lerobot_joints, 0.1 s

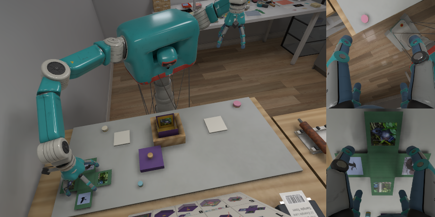R joints 86 82 -112 62 121 -67 -127, 470 -620 57, 0 2 -100, -41 91 1, 123, tips 0 -68 124, 68 0 123, 0 68 124, -68 0 124. L joints 116 70 -74 114 -55 98 -18, 350 205 326, 0 0 -100, 0 -100 0, 126, tips 0 73 123, 73 0 123, 0 -73 123, -73 0 123. Torso joints 401. Base. Camera 911 -436 729, -64 29 -72, 49 87 -9
{"right_j1.pos": 86.1, "right_j2.pos": 81.9, "right_j3.pos": -111.8, "right_j4.pos": 61.6, "right_j5.pos": 120.9, "right_j6.pos": -67.3, "right_j7.pos": -126.7, "right_grip.pos": 97, "right_thumb_x.pos": 0.0, "right_thumb_y.pos": -68.1, "right_thumb_z.pos": 123.7, "right_index_x.pos": 67.7, "right_index_y.pos": 0.0, "right_index_z.pos": 123.5, "right_middle_x.pos": 0.0, "right_middle_y.pos": 67.8, "right_middle_z.pos": 123.6, "right_ring_x.pos": -67.8, "right_ring_y.pos": 0.0, "right_ring_z.pos": 123.6, "left_j1.pos": 115.9, "left_j2.pos": 70.1, "left_j3.pos": -73.9, "left_j4.pos": 113.8, "left_j5.pos": -54.5, "left_j6.pos": 98.3, "left_j7.pos": -18.0, "left_grip.pos": 100, "left_thumb_x.pos": 0.0, "left_thumb_y.pos": 72.7, "left_thumb_z.pos": 123.1, "left_index_x.pos": 72.8, "left_index_y.pos": 0.0, "left_index_z.pos": 123.1, "left_middle_x.pos": 0.0, "left_middle_y.pos": -72.8, "left_middle_z.pos": 123.1, "left_ring_x.pos": -72.8, "left_ring_y.pos": 0.0, "left_ring_z.pos": 123.1, "t1.pos": 401.2, "forward.pos": 0.0, "left.pos": 0.0, "turn_left.pos": 0.0}

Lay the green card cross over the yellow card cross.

{"right_j1.pos": 83.0, "right_j2.pos": 81.4, "right_j3.pos": -111.2, "right_j4.pos": 62.2, "right_j5.pos": 121.0, "right_j6.pos": -64.4, "right_j7.pos": -126.6, "right_grip.pos": 95, "right_thumb_x.pos": 0.0, "right_thumb_y.pos": -67.1, "right_thumb_z.pos": 123.7, "right_index_x.pos": 66.7, "right_index_y.pos": 0.0, "right_index_z.pos": 123.5, "right_middle_x.pos": 0.0, "right_middle_y.pos": 66.8, "right_middle_z.pos": 123.6, "right_ring_x.pos": -66.8, "right_ring_y.pos": 0.0, "right_ring_z.pos": 123.6, "left_j1.pos": 115.9, "left_j2.pos": 70.1, "left_j3.pos": -73.9, "left_j4.pos": 113.8, "left_j5.pos": -54.5, "left_j6.pos": 98.4, "left_j7.pos": -18.1, "left_grip.pos": 100, "left_thumb_x.pos": 0.0, "left_thumb_y.pos": 72.7, "left_thumb_z.pos": 123.1, "left_index_x.pos": 72.8, "left_index_y.pos": 0.0, "left_index_z.pos": 123.1, "left_middle_x.pos": 0.0, "left_middle_y.pos": -72.8, "left_middle_z.pos": 123.1, "left_ring_x.pos": -72.8, "left_ring_y.pos": 0.0, "left_ring_z.pos": 123.1, "t1.pos": 401.2, "forward.pos": 0.0, "left.pos": 0.0, "turn_left.pos": 0.0}
